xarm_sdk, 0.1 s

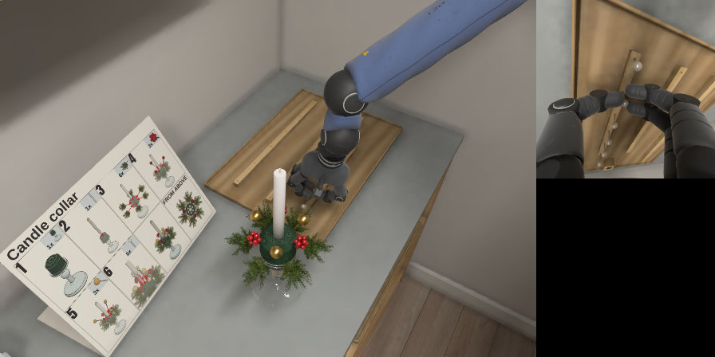R 724 -458 42, 24 -14 -96, 95 24 20, 2, tips 0 -14 159, 15 9 159, -15 13 161. Base. Camera 400 226 898, 38 -57 -73, -83 -56 0
arm.set_servo_cartesian([723.8, -458.2, 41.8, 168.3, 10.9, 102.1])
arm.set_gripper_position(10)
arm.move_thumb(0.0, -13.6, 158.6)
arm.move_index(15.2, 8.7, 159.0)
arm.move_middle(-15.2, 12.8, 160.6)
base.move(0.0, 0.0, 0.0)

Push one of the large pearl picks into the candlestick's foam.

arm.set_servo_cartesian([723.6, -458.4, 54.6, 168.3, 10.9, 102.1])
arm.set_gripper_position(2)
arm.move_thumb(0.0, -11.5, 157.6)
arm.move_index(15.2, 8.9, 158.9)
arm.move_middle(-15.2, 8.6, 159.5)
base.move(0.0, 0.1, 0.0)
